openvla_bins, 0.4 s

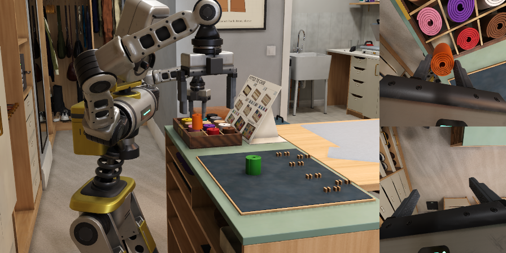R 40 -48 1049, 1 97 25, 90 -11 41, 110. L 35 -50 2071, 1 97 24, 91 9 -40, 48. Base. Camera 602, -1 -97 -24

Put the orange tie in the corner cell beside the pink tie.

128 128 128 128 128 128 255 128 146 134 128 128 128 107 128 128 128
